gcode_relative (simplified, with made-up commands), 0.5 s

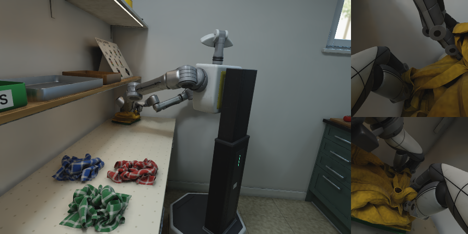R 780 60 867, 37 6 -93, 91 15 38, 2, tips 18 48 132, 25 66 137, 6 66 135, -12 58 131. L 902 114 862, 48 -16 -86, -57 69 -45, 0, tips 18 -47 133, 28 -60 137, 5 -48 131, -12 -56 132. Base. Camera -594 1077 1313, 64 -72 -26, -73 -68 7

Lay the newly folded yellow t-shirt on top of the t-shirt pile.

T1 G91 G1 X-0.2 Y-0.3 Z0.2 A0.0 B0.0 C0.0 S0.0
T2 G91 G1 X0.0 Y-0.2 Z0.1 A0.0 B0.0 C0.0 S45.5
T2 M100 (thumb) -4.0 38.5 3.7
T2 M100 (index) 0.6 -22.9 1.0
T2 M100 (middle) 1.1 -17.5 0.8
T2 M100 (ring) 0.0 -12.9 -0.8
